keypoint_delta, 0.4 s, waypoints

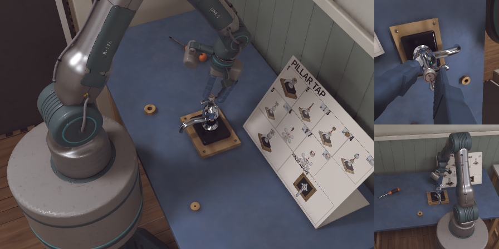R 57 996 952, -24 97 2, -97 -24 8, 29. Base. Camera 2000, -1 77 64, 100 1 0

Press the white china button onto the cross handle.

R493464500503500500511505497 B500500500
